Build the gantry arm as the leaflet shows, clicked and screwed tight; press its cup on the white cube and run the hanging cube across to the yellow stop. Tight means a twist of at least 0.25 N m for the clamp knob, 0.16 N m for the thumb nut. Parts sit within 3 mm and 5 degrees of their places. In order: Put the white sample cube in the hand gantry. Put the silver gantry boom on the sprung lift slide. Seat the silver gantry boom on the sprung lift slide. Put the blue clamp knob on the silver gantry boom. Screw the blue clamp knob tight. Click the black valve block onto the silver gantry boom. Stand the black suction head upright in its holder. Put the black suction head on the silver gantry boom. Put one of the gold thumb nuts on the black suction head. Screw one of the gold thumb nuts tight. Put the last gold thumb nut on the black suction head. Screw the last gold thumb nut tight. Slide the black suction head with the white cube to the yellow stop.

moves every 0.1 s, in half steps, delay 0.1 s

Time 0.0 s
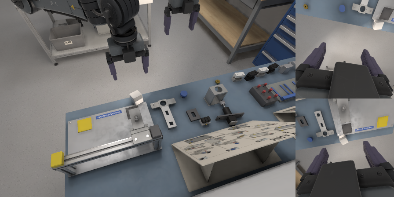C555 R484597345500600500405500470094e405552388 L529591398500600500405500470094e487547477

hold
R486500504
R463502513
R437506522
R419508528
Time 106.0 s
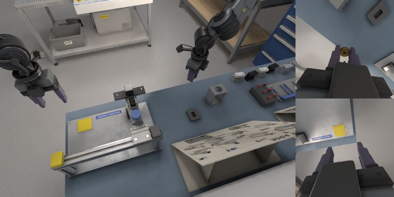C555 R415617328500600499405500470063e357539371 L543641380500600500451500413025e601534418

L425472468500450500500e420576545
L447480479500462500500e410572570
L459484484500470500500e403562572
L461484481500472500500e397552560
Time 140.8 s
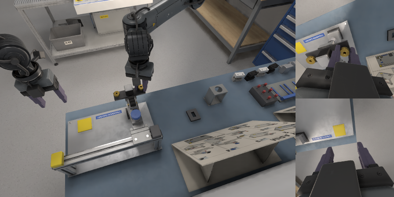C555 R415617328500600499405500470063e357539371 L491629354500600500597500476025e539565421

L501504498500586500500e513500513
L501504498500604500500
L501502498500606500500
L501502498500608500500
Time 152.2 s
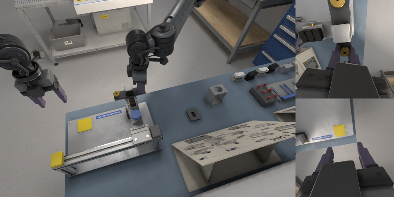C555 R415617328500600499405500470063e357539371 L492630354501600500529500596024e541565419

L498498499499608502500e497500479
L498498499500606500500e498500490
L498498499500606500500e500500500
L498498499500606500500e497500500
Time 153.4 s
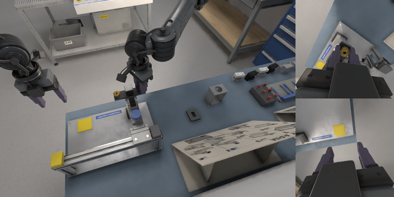C555 R415617328500600499405500470063e357539371 L491630354500600500550500413024e541565416

hold
hold
L501498498500500500510
L501498498500500500507
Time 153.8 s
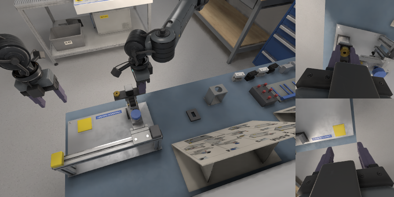C555 R415617328500600499405500470063e357539371 L491630354500600500533500406024e541565415

hold
hold
L500500500500492500500
L502500501500454500500
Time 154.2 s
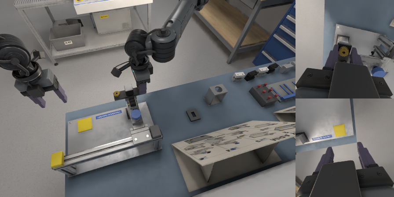C555 R415617328500600499405500470063e357539371 L491630354500600500534500406031e541565415

L502500501500414500500
L500502503500396500500
L500500500500394500500
L500500500500394500500
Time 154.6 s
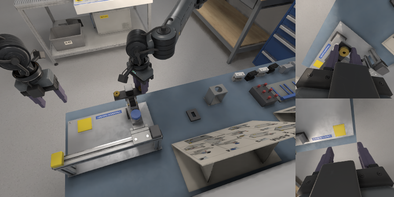C555 R415617328500600499405500470063e357539371 L491630354500600500588500453031e541565421

L500500500500394500500
L500500500498396499500
L500498500498396499500
L500498500500394500500
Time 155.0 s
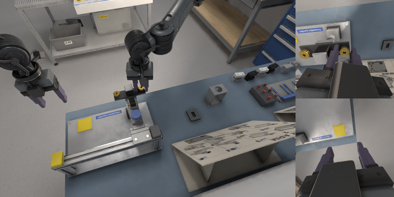C555 R415617328500600499405500470063e357539371 L491630354500600500598500522031e543564425

L499500502500394500500
L500502500498396499500
L501500498498396499500
L500498500500394500500
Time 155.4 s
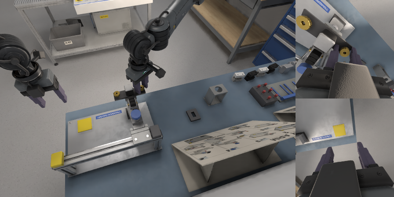C555 R415617328500600499405500470063e357539371 L492630354500600500542500591031e544564426

L499500502500394500500
L500500500498394499500
L501500498498394499500
L500500500500396500500
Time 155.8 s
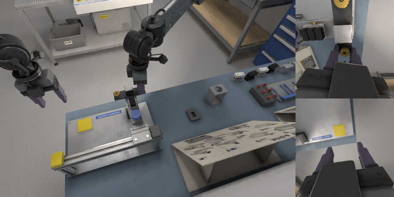C555 R415617328500600499405500470063e357539371 L492630354500600500463500593031e545564427

L497500500500396500500
L500500500500394500500
L501500498500394500500e489502485
L500500500500394500500
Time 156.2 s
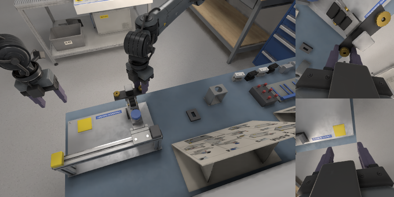C555 R415617328500600499405500470063e357539371 L492630354500600500411500546031e543564425

L497500500500396500500
L500500500501396498500
L500500500501394498500
L500500500498394499500
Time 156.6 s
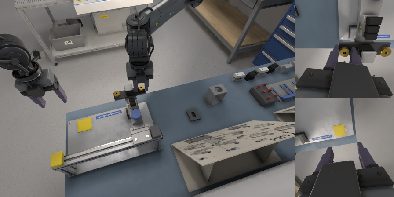C555 R415617328500600499405500470063e357539371 L491630354500600500405500468031e539565422

L500500500498396499500
L501500498501396498500e485500490
L498500499500394500500e491498495
L502500501500394500500e498500499
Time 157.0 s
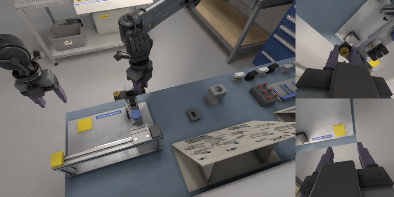C555 R415617328500600499405500470063e357539371 L491630354500600500467500406031e536565420

L500500503500394500500e503502500
L501500498500394500500e503500500
L500500500500394500500e498500499
L499500502500394500500e498500499
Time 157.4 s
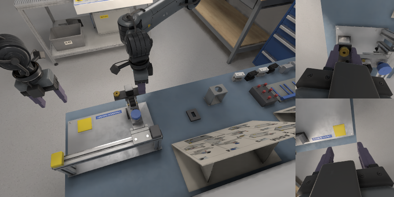C555 R415617328500600499405500470063e357539371 L492630354500600500536500407031e536565420

L498500499500394500500e502500501
L500500500500394500500e502500501
L502500501500402500500e498500499
L500500500500440500500
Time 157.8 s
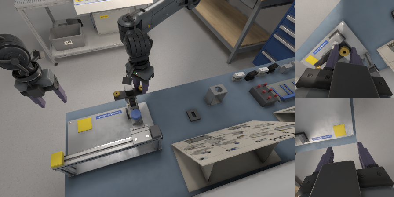C555 R415617328500600499405500470063e357539371 L491630354500600500592500461031e536565420

L500500500500478500500
hold
L500500500500500500488
hold
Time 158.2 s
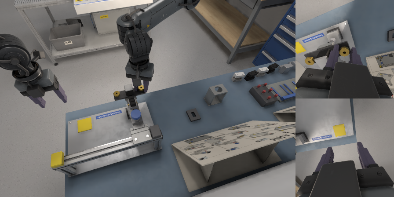C555 R415617328500600499405500470063e357539371 L491630354500600500598500479031e535565420

hold
hold
hold
hold
L500500500500508500500
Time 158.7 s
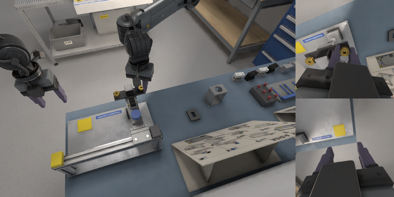C555 R415617328500600499405500470063e357539371 L491630354500600500598500479024e535565420

L501500498500546500492
L501500498500584500500
L501500498500602500500
L501500498500606500500
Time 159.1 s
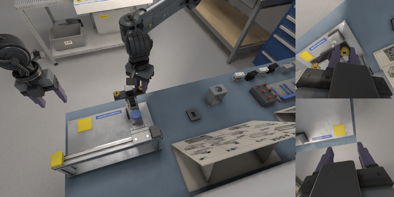C555 R415617328500600499405500470063e357539371 L491630354500600500573500432024e539565422

L501500498500606500504
L501500498500606500500
L501500498500604500500
L501500498500606500500
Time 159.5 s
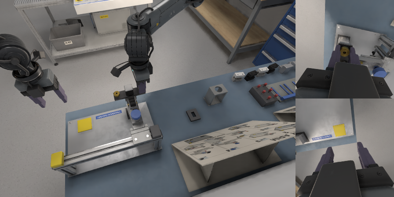C555 R415617328500600499405500470063e357539371 L491630354500600500513500401024e542564424

L501500498500606500500
L501500498500606500500
L501500498500606500500
L501500498500606500500
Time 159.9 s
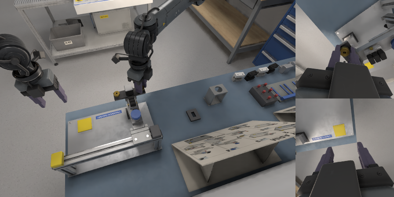C555 R415617328500600499405500470063e357539371 L491630354500600500430500428024e544564426

L503500497500606500500
L503500497500606500500
L500500497500606500500
L500500497500606500500
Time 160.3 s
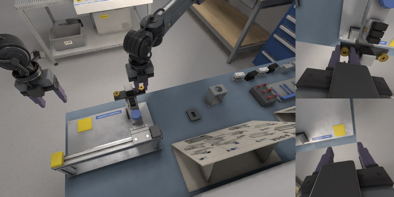C555 R415617328500600499405500470063e357539371 L491630355500600500400500500024e545564427

L500500497500606500500
L500500497500606500500
L500500497500606500500
L500500497500606500500
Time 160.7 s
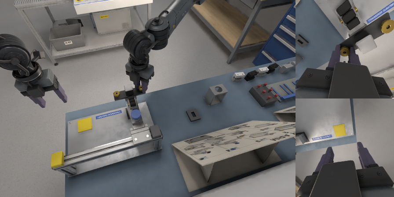C555 R415617328500600499405500470063e357539371 L491630355500600500424500565024e544564426

L500500497500606500500e488502480
L500500497500606500500
L500500497500606500500
L500500497500606500500
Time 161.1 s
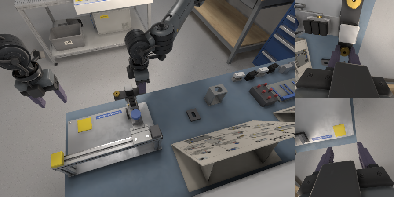C555 R415617328500600499405500470063e357539371 L491630354500600500494500600024e542565421

L500498497500606500500
L500498497500606500500
L500498497500606500500e494500485
L500498497500606500500e498500499
